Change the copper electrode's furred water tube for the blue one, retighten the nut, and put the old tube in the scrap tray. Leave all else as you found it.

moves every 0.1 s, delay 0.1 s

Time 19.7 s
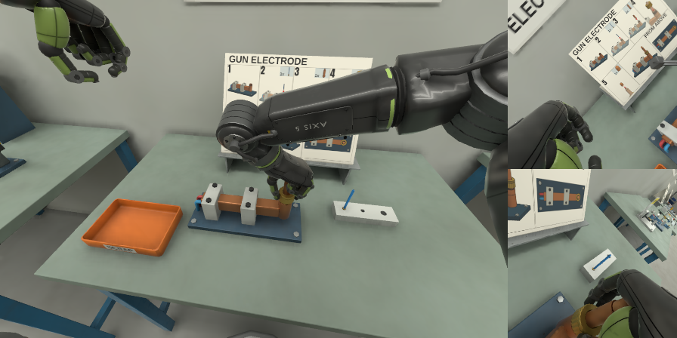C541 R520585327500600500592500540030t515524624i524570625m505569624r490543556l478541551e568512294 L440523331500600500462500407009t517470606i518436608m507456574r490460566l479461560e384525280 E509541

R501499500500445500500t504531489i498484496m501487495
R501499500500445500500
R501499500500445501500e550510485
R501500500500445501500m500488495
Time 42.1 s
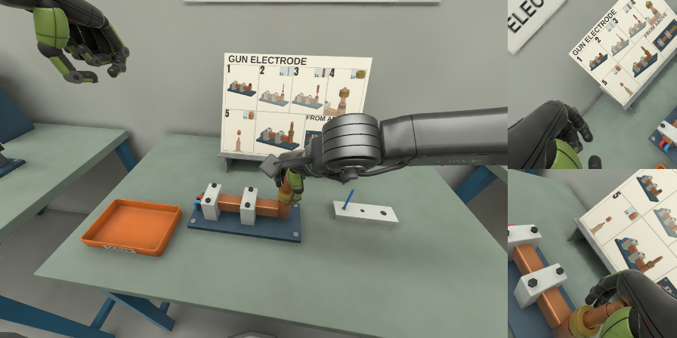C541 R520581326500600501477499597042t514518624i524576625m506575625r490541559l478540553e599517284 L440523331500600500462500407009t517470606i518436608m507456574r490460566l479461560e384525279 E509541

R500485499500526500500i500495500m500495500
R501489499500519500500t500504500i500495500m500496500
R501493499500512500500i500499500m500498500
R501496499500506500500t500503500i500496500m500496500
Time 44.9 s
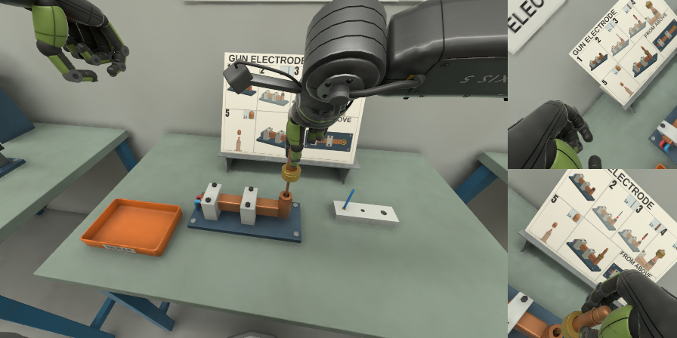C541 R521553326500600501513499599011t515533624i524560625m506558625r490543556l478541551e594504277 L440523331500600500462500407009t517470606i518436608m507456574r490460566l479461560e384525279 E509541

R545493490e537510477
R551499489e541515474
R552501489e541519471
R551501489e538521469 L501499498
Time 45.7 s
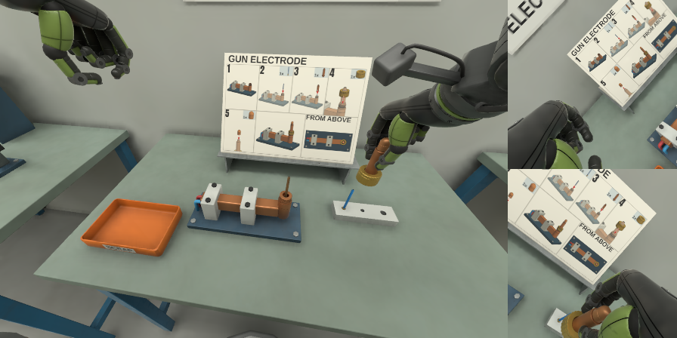C541 R563552318500600501513499599011t515533624i524560625m506558625r490543556l478541551e625522251 L443525331500600500462500407009t517470606i518436608m507456574r490460566l479461560e385525280 E509541

R553501489e521528465 L538520496
R552500489500500500500 L543523495
R551500489 L545524496501500499500e514492514
R551501489 L545524496e517490515
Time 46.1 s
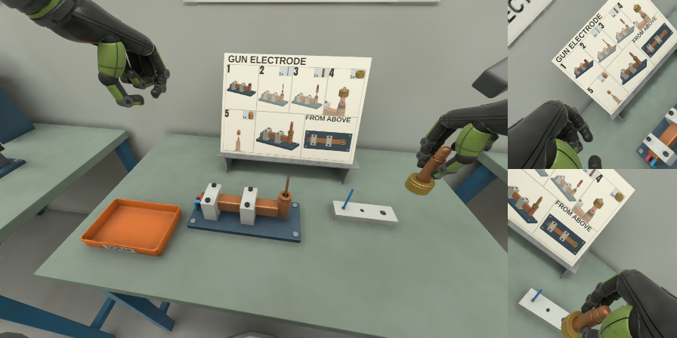C541 R585553314500600501513499599011t515533624i524560625m506558625r490543556l478541551e633535236 L460534330500600501462501407009t517470606i518436608m507456574r490460566l479461560e389523286 E509541

R551501489 L545524496501500499500
R550500489 L545524496502500499500
R544500491 L545524496
R537500492 L544524496501500499500
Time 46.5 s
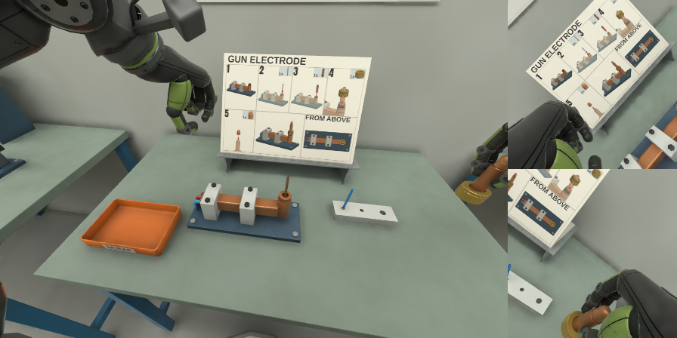C541 R607554310500600501514499599011t515533624i524560625m506558625r490543556l478541551e635545226 L480545329501600503463503407009t517470606i518436608m507456574r490460566l479461560e399519295 E509541

R525499494 L543525496501500499500e534491520
R514498496 L543524496501500499500e537491519
R505498498 L544524496501500499500e540494520
R501498499 L543523497501500499500e542496519
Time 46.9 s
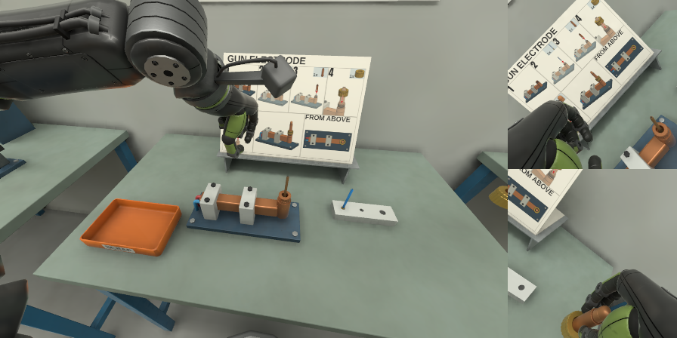C541 R618554308500600501514499599011t515533624i524560625m506558625r490543556l478541551e635547223 L500555328501600504463504407009t517470606i518436608m507456574r490460566l479461560e415515304 E509541

L538521497501500499500
L531517496502500499500
Rt500513496i498491497m500496499 L521512497
L513506498
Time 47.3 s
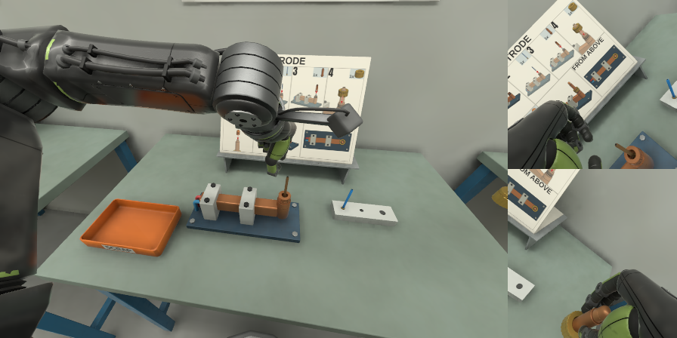C541 R618555308500600501514499599011t515533624i524560625m506558625r490543556l478541551e635547223 L516564327502600506463506407009t517470606i518436608m507456574r490460566l479461560e429515310 E509541

L505502498
R498497499
hold
hold
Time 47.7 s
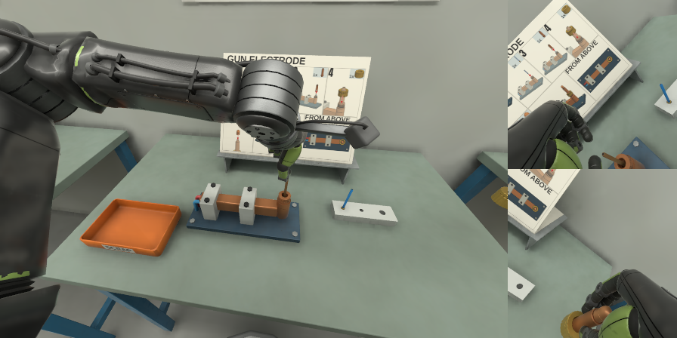C541 R618555308500600501514499599012t514533624i524560625m506559626r490543556l478541551e635547223 L518566327502600506463507407009t517470606i518436608m507456574r490460566l479461560e431515310 E509541

hold
hold
R498497499 L498499500
R497497499 L497499500
R497497499500499500500
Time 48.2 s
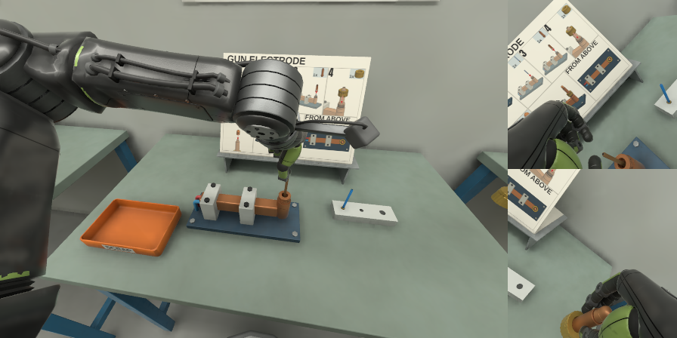C541 R617555308500600501514499599012t514533624i524560625m506559626r490543556l478541551e635547223 L518566327502600506463507407009t517470606i518436608m507456574r490460566l479461560e431515310 E509541

hold
hold
L499502500
L499506501
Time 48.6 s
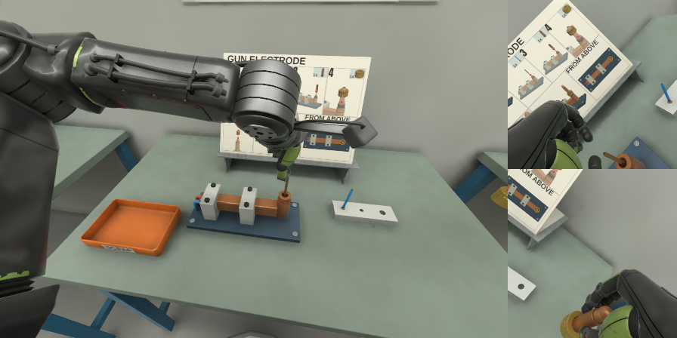C541 R617554308500600500513500599012t514533624i524560625m506559626r490543556l478541551e635547223 L518566327502600506463507407009t517470606i518436608m507456574r490460566l479461560e431516310 E509541

Rt502513496m500494497 L499512501
L499516501
L499518501
L499517500
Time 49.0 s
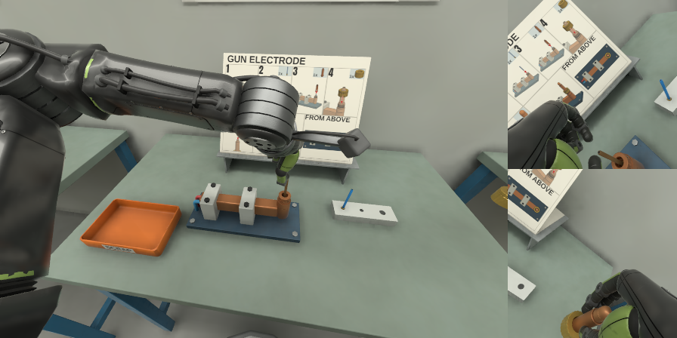C541 R617554308500600500513500599011t515533624i524560625m506559625r490543556l478541551e635547223 L518572328502600506463506407009t517470606i518436608m507456574r490460566l479461560e431519312 E509541

L499514499
L499509499e503501501
L499504499
hold
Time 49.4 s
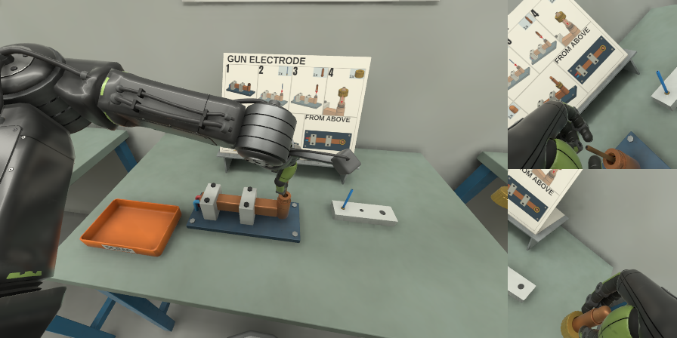C541 R617554308500600500513500599011t515533624i524560625m506559625r490543556l478541551e635547223 L518577328502600506463506407009t517470606i518436608m507456574r490460566l479461560e432520313 E509541

hold
Lt500495500i500505500
hold
Li500505500
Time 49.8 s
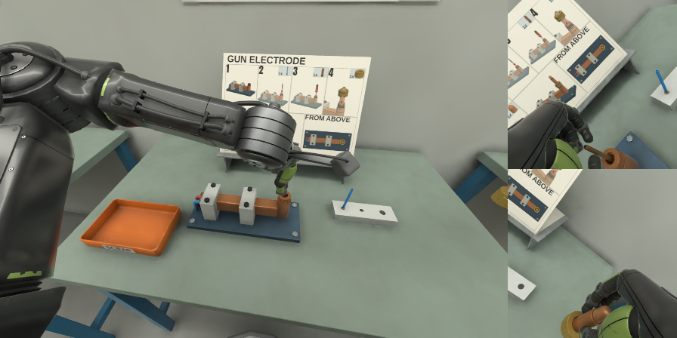C541 R617554308500600500513500599011t515533624i524560625m506559625r490543556l478541551e635547223 L518578328502600506463507407004t517467606i518439608m507456574r490460566l479461560e432520313 E509541

Lt500498500i501505500
Li501505500
Lt500498500i501505500
Ri498490497m500496498 Lt500498500i500505500
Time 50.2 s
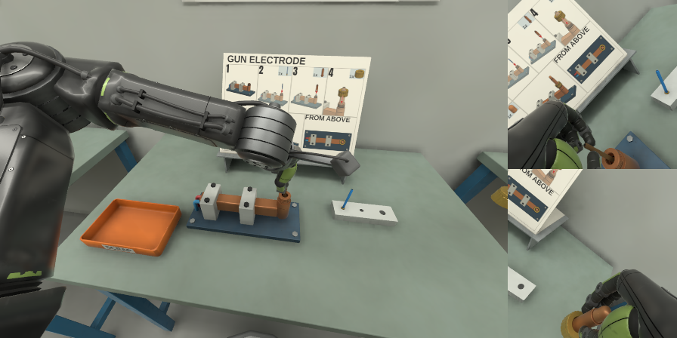C541 R617554308500600500513500599011t515533624i524560625m506559625r490543556l478541551e635547223 L518578328502600506463507407000t517465607i519445608m507456574r490460566l479461560e432520313 E509541

Lt500501500i500501500
Lt500499498i500502498m500500499r500500499l500500499
Lt501496497i501504497m500500497r500500497l500500498
Lt501494497i501505497l501500497
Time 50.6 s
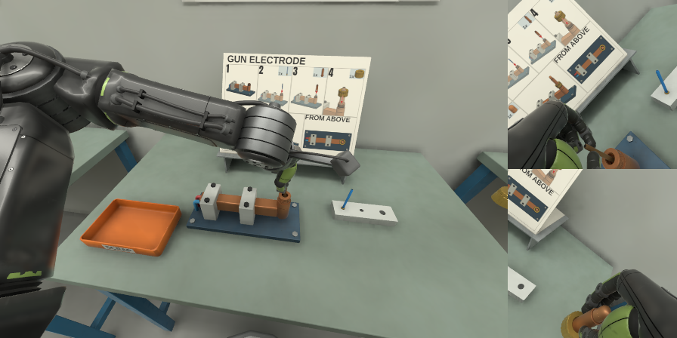C541 R617554308500600500513500599011t515533624i524560626m506559625r490543556l478541551e635547223 L518578328502600506463507407000t517464606i519447607m507456573r490460565l479461559e432520313 E509541

Lm500500497r500500497
Lt501494498i501505498m500500497r500500497l501500497
Lm500500497r500500497
Li501506497m500500497r500500497l500500498
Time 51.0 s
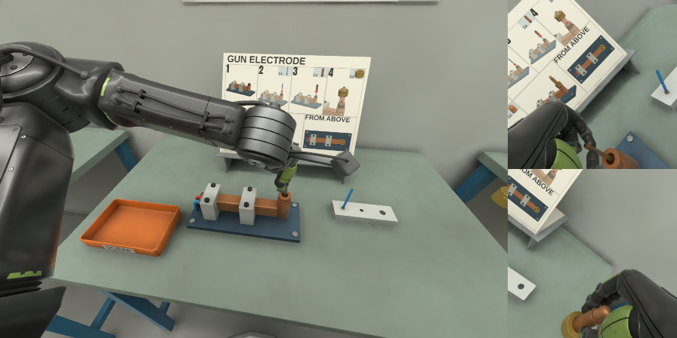C541 R617554308500600500513500599011t515533624i524560626m506559625r490543556l478541551e635547223 L518578328502600506463507407000t518463606i519447608m507456569r490460561l479461555e432520313 E509541

L499498499m500500497r500499497l500500498
L499493499
L499487499m500500497r500499498l500499498
L498482499
